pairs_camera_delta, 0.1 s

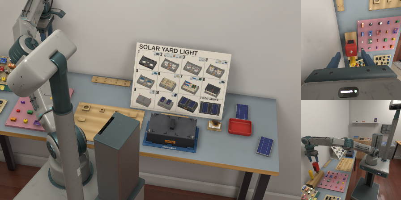R -464 -278 2041, -2 73 68, -17 67 -72, 66. Base. Camera 1453, 3 -73 -69

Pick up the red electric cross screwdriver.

position x=-1 y=+21 z=+17 rotation rx=+0.1 ry=-0.2 rz=-0.5 | base forward=+0 left=+0 turn_left=+0.0
